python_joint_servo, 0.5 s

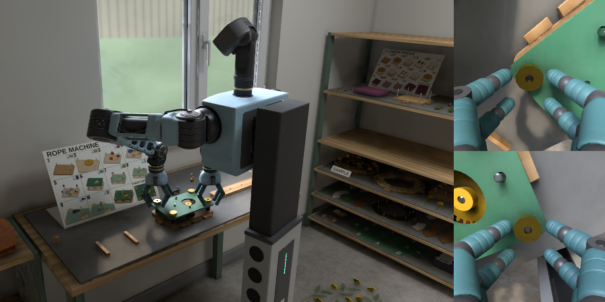R joints 55 31 -102 131 -132 88 49, 224 -55 78, 0 0 -100, -58 -81 0, 35, tips 19 -26 131, 19 25 131, -19 25 131, -19 -25 131. L joints 90 30 -122 112 -103 61 -54, 371 94 79, 0 0 -100, -76 -65 0, 36, tips 19 26 131, 19 -26 131, -19 -25 131, -19 25 131. Torso joints 764. Base. Camera -686 1075 820, 56 -76 -34, -79 -61 4
right.servo_j([0.968, 0.548, -1.777, 2.285, -2.302, 1.543, 0.856])
right.gripper.move(0.035)
right.move_thumb(0.019, -0.026, 0.131)
right.move_index(0.019, 0.025, 0.131)
right.move_middle(-0.019, 0.025, 0.131)
right.move_ring(-0.019, -0.025, 0.131)
left.servo_j([1.568, 0.518, -2.131, 1.946, -1.803, 1.058, -0.943])
left.gripper.move(0.036)
left.move_thumb(0.019, 0.026, 0.131)
left.move_index(0.019, -0.026, 0.131)
left.move_middle(-0.019, -0.025, 0.131)
left.move_ring(-0.019, 0.025, 0.131)
torso.move(0.764)
base.move(0.000, 0.000, 0.000)

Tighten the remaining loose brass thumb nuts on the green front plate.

right.servo_j([1.220, 0.557, -1.991, 2.330, -2.216, 1.375, -0.264])
right.gripper.move(0.034)
right.move_thumb(0.019, -0.025, 0.131)
left.servo_j([1.462, 0.507, -2.014, 1.931, -1.857, 1.150, 0.298])
